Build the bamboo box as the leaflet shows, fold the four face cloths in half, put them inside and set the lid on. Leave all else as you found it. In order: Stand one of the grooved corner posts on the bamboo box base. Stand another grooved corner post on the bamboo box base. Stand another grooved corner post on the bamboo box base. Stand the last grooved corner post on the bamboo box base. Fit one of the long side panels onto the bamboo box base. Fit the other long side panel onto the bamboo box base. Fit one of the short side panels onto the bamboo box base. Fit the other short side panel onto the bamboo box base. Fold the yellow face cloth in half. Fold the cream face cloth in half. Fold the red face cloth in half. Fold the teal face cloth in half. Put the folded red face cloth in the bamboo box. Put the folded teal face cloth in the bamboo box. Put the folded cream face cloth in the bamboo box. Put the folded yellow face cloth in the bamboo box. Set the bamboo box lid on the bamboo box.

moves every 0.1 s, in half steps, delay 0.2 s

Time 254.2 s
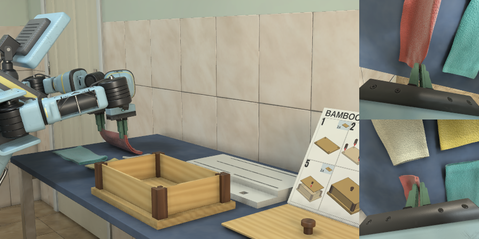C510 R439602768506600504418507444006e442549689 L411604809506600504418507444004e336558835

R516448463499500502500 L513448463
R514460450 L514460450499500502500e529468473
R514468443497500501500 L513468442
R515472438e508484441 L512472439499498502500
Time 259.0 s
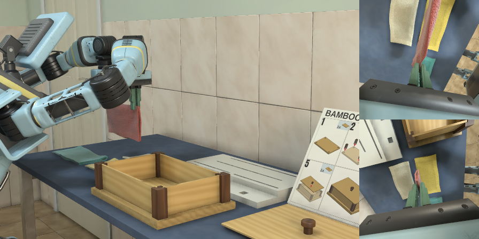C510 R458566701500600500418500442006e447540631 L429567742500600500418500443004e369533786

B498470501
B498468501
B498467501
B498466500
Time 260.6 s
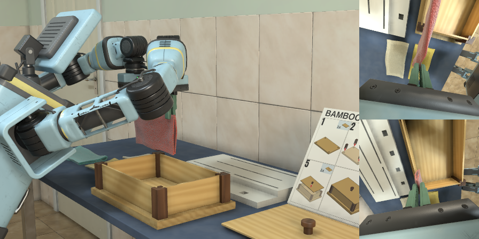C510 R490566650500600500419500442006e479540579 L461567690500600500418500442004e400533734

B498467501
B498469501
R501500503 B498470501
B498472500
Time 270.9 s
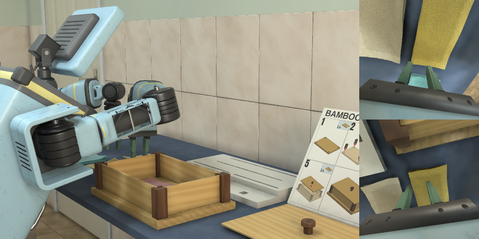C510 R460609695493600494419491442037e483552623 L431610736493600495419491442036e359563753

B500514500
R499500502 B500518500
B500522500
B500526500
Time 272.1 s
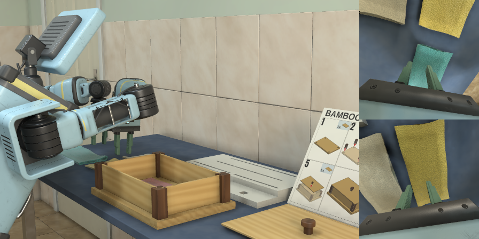C510 R442609720493600494419491442037e465552648 L414610761493600495419491442036e342563777

B500536500
B500536500
B500535501
B500532501
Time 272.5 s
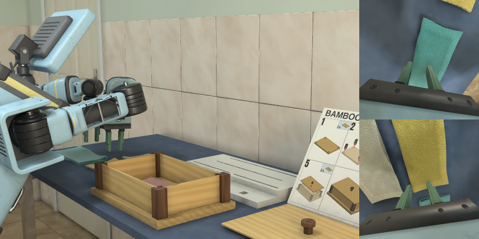C510 R433609733493600494419491442037e456552661 L404610774493600495419491442036e332563791

B500530500
B500528500
B500524500
B500520500
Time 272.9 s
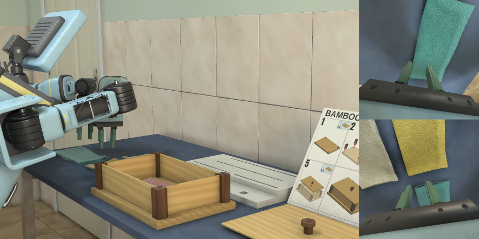C510 R424609745493600494419491442037e447552673 L396610786493600495419491442036e324563802

B500517500
B500514500
B500509500
B500505500
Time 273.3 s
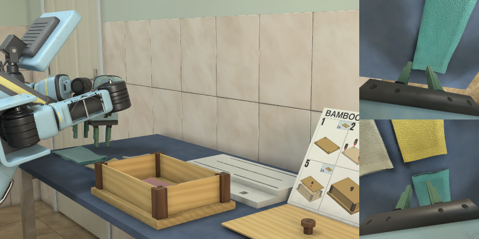C510 R419609752493600494419491442037e442552681 L390610794493600495419491442036e318563810

hold
hold
hold
hold
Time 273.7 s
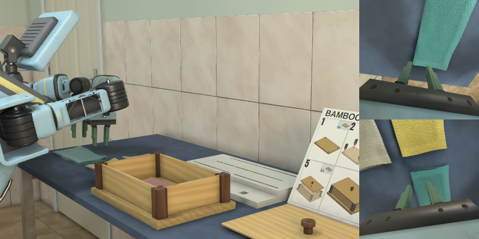C510 R417609755493600494419491442037e440552683 L389610796493600495419491442036e317563812

R504520498500500500497 L504520498
R507540497 L508542495500500500497
R508550498 L508550498
R507546497 L507546497
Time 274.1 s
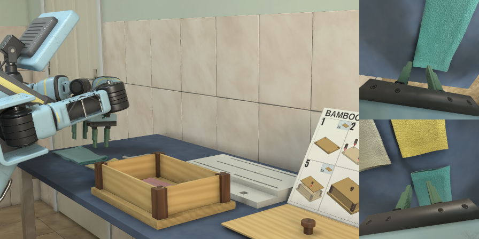C510 R418612754493600494419491442034e441553683 L389613795493600495419491442036e317564812

R504534498 L504534498
R500522500 L501522498
R499514502 L499514502
R500510500 L499512502
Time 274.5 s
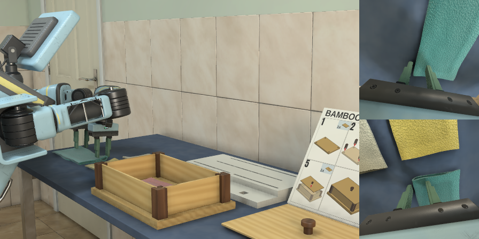C510 R419620754493600494419491442034e442558683 L390622795493600495419491442033e318568812

R500506500
hold
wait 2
R500504500500500500495 L500502500500500500496
R498504499 L498502499
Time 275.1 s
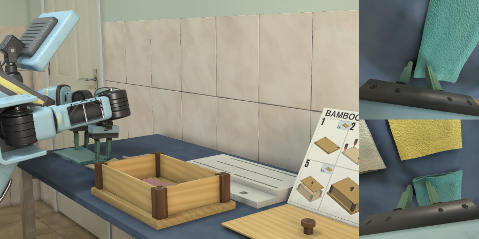C510 R419622754493600494419491442034e442559683 L390623795493600495419491442033e318569812

R498502499500500500495 L497502498500500500494
R497502498 L497502498
R497504498501500498493 L497502498500500500494
R495502497 L495502497
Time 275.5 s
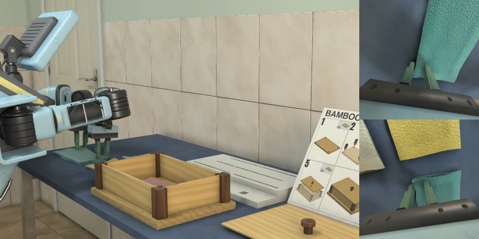C510 R418622754493600494419491442025e442559683 L390623795493600495419491442024e318569812

R497502498500500500495 L497504498500500500495
R497504498 L495504497
R495504497500500500493 L495502497500500500493
R491502492500500500493 L492502495500502500493
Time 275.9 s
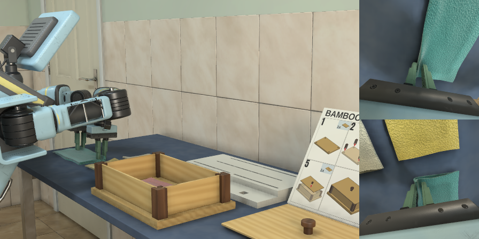C510 R418622753493600495419491442014e442559683 L389623794493600495419491442014e317569812

R487504490497500501495 L488502493
R491504492497500501495 L490502494
hold
R492510497499500502500
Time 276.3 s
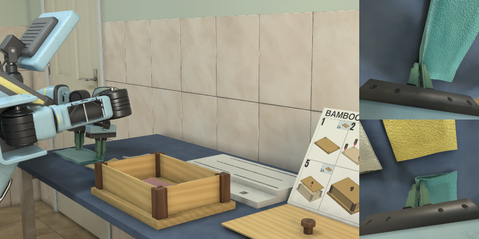C510 R417621752494600495419492442007e443558682 L388623793493600495419492443006e316569812

R492510497
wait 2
R490504496 L497496498
R489496495 L495488497
R488482493 L492476495500500500490
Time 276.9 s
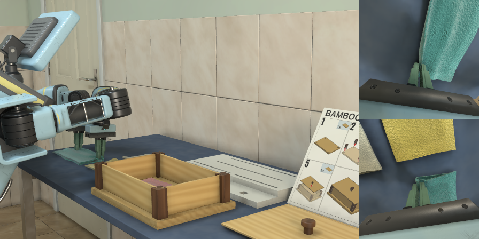C510 R417621752494600495419492442006e443558682 L388623793493600495419492443006e316569812

R491468492500500500500 L492462495e494478501
R491448492 L490444494
R490434489e496456491 L487432490
R487426490e495454492 L489430488501500498500
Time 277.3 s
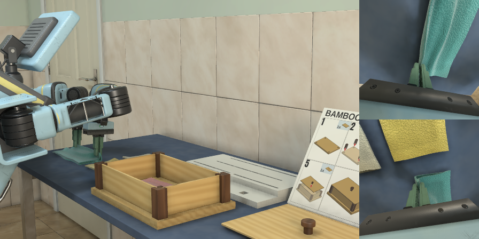C510 R415617751493600495419492442005e443556681 L386618792493600495419492442004e315567813

R489428488501500498500e497458489 L490430486
R493432484 L492432483
R498432477 L495432478501500498500
R503436469500500500500 L500438469
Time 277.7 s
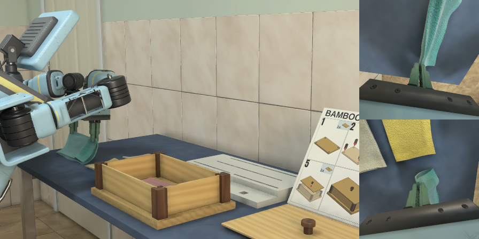C510 R412601749494600496419493442005e443547679 L384603790494600496419493442004e313560812

R506442459 L506442459
R511448452501500498500 L512448451e527458491
R514452447 L514452447501500498500e527448486
R517454447 L515454446
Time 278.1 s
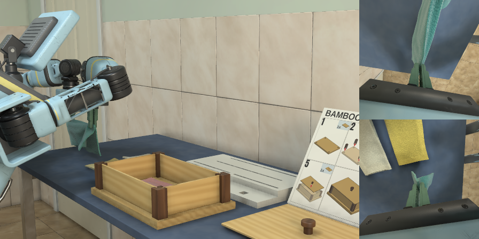C510 R412587742495600496419493442005e444539673 L384589783495600496419494442004e317554812

R518456445 L516456444501500498500
R518456445499500497500 L516456444
R519458443 L516458444
R518462441e514480443 L517464442501500498500
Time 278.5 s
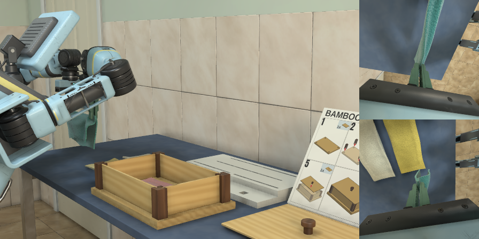C510 R416577730495600497419494442005e449534663 L387578771496600497419495442004e324545808

R519468439500500500500 L520470437
R523476437 L523476437e546468472
R525484433501500498500 L524484435501500498500e544470471
R525490433 L525492433e546474467
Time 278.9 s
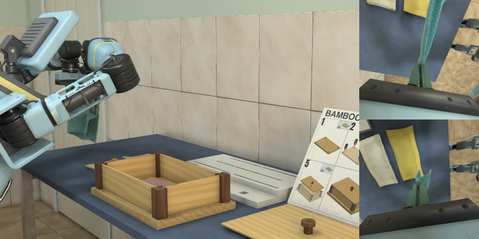C510 R420569717497600497419496442005e452530650 L391570758497600498419496442004e334539804

R525496433 L526496431
R528498432 L525498433501500498500
R528498432501500498500 L525500433
R526498431 L526500431501500498500
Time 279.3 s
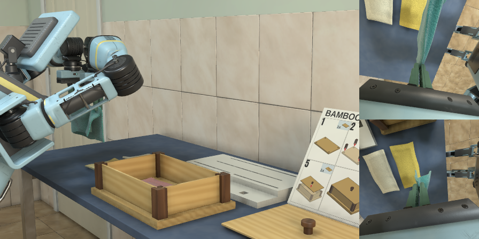C510 R425566703498600498419497442005e456531636 L396568743497600498419497442004e344533796

R526498431e501510430 L525500433
R526500431e498512428 L527500434501500498500
R525500433499500497500e497516430 L527500434
R528498432e494518430 L526498431501500498500
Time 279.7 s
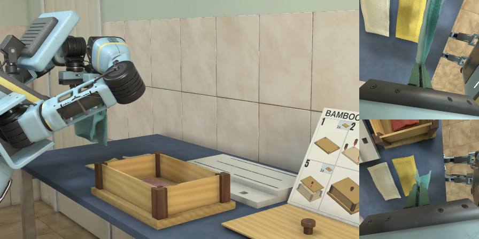C510 R431566688498600499419498442005e458535620 L402568728498600499419498442004e355530787

R528496432 L526498431
R526498431 L526500431501500498500
R525500433501500498500 L525500433
R521500443 L520498444501500498500
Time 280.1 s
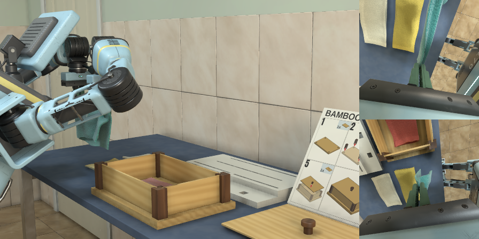C510 R437566673499600499419499442005e456539604 L408567713499600500419499442004e364527776

R517498457 L516498458
R512498472 L511500474499500497500
R508500484 L508500484
R503500492 L503500492
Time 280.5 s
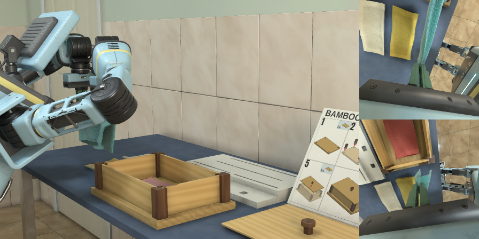C510 R441566660500600500419500441005e453544592 L412567701499600500419500442004e371526765

hold
hold
hold
hold
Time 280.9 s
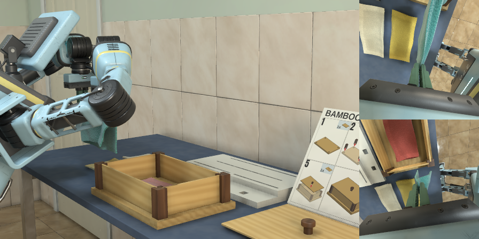C510 R442566658500600499419500441005e453545590 L413567698500600500419500442004e372526763

hold
hold
hold
hold
